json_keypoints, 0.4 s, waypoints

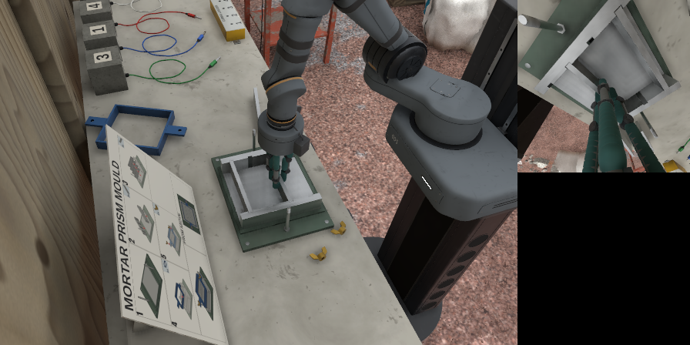R 400 -111 48, 0 0 -100, 100 0 0, 18. Base. Camera 669 530 894, -21 -61 -77, -95 31 1
{"arm": {"points": [400.5, -110.3, 168.0, 381.5, -110.9, 48.1, 419.0, -110.8, 48.0]}, "base": [0.0, 0.0, 0.000]}

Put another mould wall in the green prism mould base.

{"arm": {"points": [400.4, -110.3, 168.0, 372.3, -111.0, 48.1, 428.0, -110.8, 48.0]}}
